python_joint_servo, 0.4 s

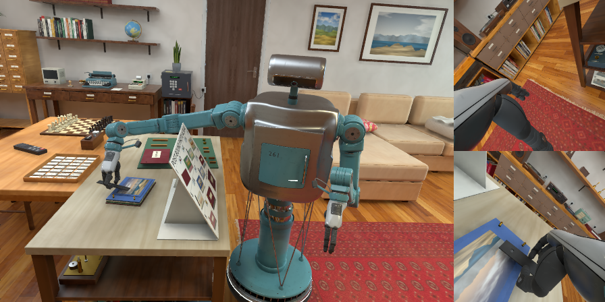R joints -8 72 32 79 91 -65 -33, 446 -621 838, -1 1 -100, 99 16 -1, 10, tips 19 29 107, 18 62 108, 6 45 64. L joints 6 11 -13 144 1 -108 17, 369 195 760, -17 0 -99, -99 0 17, 96, tips 15 12 123, 21 -106 124, 4 -106 125. Torso joints 199. Base. Camera 1287 37 1388, -91 -23 -36, -27 96 6
right.servo_j([-0.136, 1.262, 0.553, 1.370, 1.592, -1.132, -0.573])
right.gripper.move(0.010)
right.move_thumb(0.019, 0.029, 0.107)
right.move_index(0.018, 0.062, 0.108)
right.move_middle(0.006, 0.045, 0.064)
left.servo_j([0.104, 0.185, -0.227, 2.511, 0.022, -1.883, 0.298])
left.gripper.move(0.096)
left.move_thumb(0.015, 0.012, 0.123)
left.move_index(0.021, -0.106, 0.124)
left.move_middle(0.004, -0.106, 0.125)
torso.move(0.199)
base.move(0.000, 0.000, 0.000)

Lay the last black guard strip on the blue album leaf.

right.servo_j([-0.091, 1.287, 0.483, 1.343, 1.626, -1.107, -0.598])
right.gripper.move(0.006)
right.move_thumb(0.019, 0.030, 0.106)
right.move_index(0.019, 0.059, 0.107)
right.move_middle(0.007, 0.045, 0.064)
left.servo_j([0.104, 0.185, -0.226, 2.511, 0.023, -1.882, 0.298])
